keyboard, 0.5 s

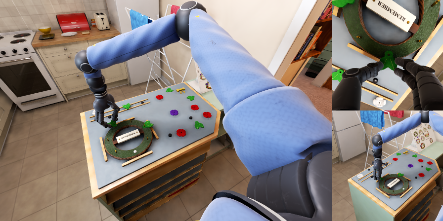R -319 604 570, 0 100 -1, -59 -1 -81, 28, tips 0 -23 177, 15 28 178, -15 29 178. Base. Camera 682, 0 68 73, 100 0 0

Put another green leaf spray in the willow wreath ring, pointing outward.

> f13 x15
